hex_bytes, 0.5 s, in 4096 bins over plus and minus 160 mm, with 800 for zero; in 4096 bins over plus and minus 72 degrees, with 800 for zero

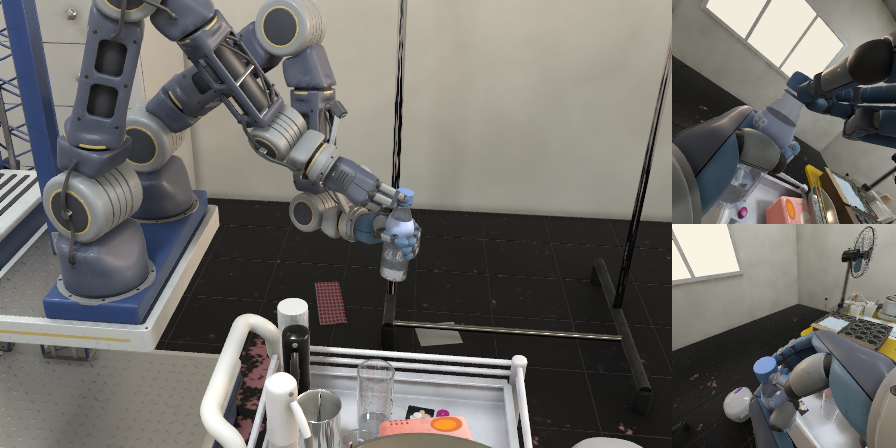R 96 550 1104, 74 58 33, 40 0 -92, 4, tips 10 28 102, 21 53 106, 4 35 98, -8 36 47. L 116 619 1073, 27 0 -96, -96 1 -27, 0, tips 17 -34 99, 16 -44 100, 4 -34 101, -9 -39 99. Camera 913, 0 48 88, 100 0 0

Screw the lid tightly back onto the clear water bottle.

80E7FB801800800800FFF7FF7DC8417F87F381A7FF7F680E8008008008007FF800800800800FFF800800800800800800800800800800800800
